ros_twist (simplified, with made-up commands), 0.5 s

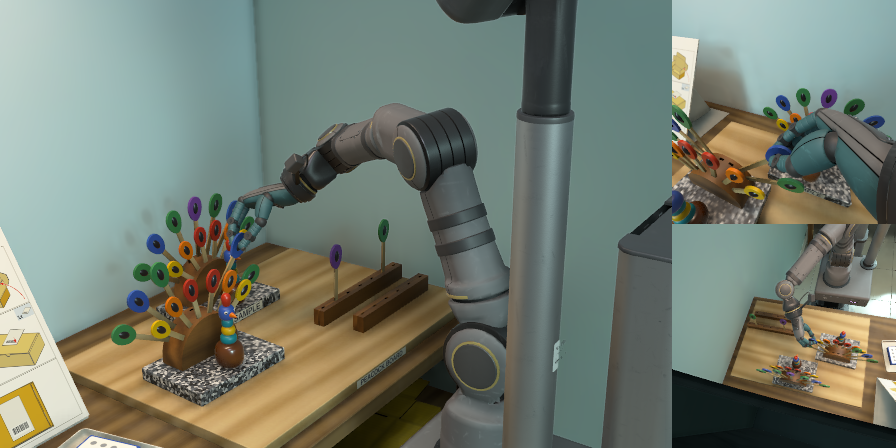R 528 -48 183, 1 64 -77, 100 -5 -2, 3, tips 13 33 104, 18 49 105, 3 49 104. Base. Camera -407 950 717, 56 -75 -35, -81 -59 -2

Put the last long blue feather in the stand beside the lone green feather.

twist: {linear: {x: 0.000, y: 0.006, z: -0.009}, angular: {x: 0.00, y: 0.00, z: 0.00}}
gripper: {position: 0.000}
thumb: {thumb_x: 0.000, thumb_y: 0.000, thumb_z: 0.000}
index: {index_x: 0.000, index_y: 0.000, index_z: 0.000}
middle: {middle_x: 0.000, middle_y: 0.000, middle_z: 0.000}
cmd_vel: {linear: {x: 0.000, y: 0.000}, angular: {z: 0.000}}
